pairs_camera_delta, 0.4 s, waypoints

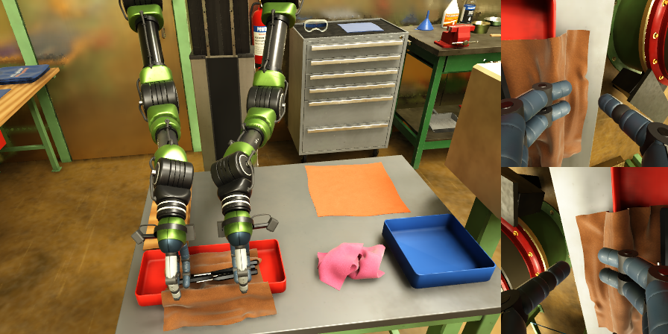R -151 251 778, 8 98 17, -1 -17 99, 28, tips 0 -23 145, 12 22 146, -12 22 146. L -16 240 788, 8 98 16, 7 16 -99, 27, tips 0 23 146, 12 -21 147, -12 -21 147. Base. Camera 1560, -4 -84 -54

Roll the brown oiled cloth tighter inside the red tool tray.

R: position x=-2 y=-24 z=+48 rotation rx=+8.4 ry=-0.5 rz=+1.0 grip=+12 thumb thumb_x=+0 thumb_y=-6 thumb_z=+0 index index_x=+0 index_y=+7 index_z=+0 middle middle_x=+0 middle_y=+6 middle_z=+0 | L: position x=-11 y=-22 z=+46 rotation rx=+8.8 ry=-0.9 rz=+0.7 grip=+11 thumb thumb_x=+0 thumb_y=+5 thumb_z=+0 index index_x=+0 index_y=-6 index_z=+0 middle middle_x=+0 middle_y=-6 middle_z=+0 | base forward=+0 left=+0 turn_left=+0.0
